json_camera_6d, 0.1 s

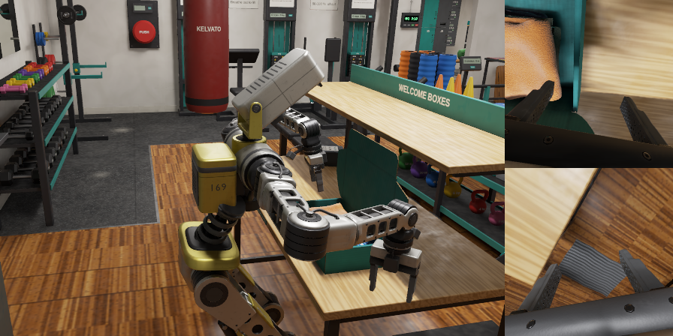R 344 306 1179, -2 94 33, 85 19 -48, 80. L 235 55 1720, 18 92 35, -11 -33 94, 92. Base. Camera 750, 2 -94 -33
{"right": {"position": [0.344, 0.306, 1.179], "rotation": [0.518, -0.271, 0.811, 0.855, 0.187, -0.484], "gripper": 0.080}, "left": {"position": [0.235, 0.055, 1.720], "rotation": [-0.977, 0.208, -0.039, -0.108, -0.332, 0.937], "gripper": 0.092}, "base": [0.000, 0.000, 0.000]}

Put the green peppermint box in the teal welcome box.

{"right": {"position": [0.344, 0.306, 1.179], "rotation": [0.518, -0.271, 0.811, 0.855, 0.186, -0.484], "gripper": 0.080}, "left": {"position": [0.238, 0.043, 1.764], "rotation": [-0.975, 0.223, -0.005, -0.082, -0.336, 0.938], "gripper": 0.092}, "base": [0.000, 0.000, 0.000]}
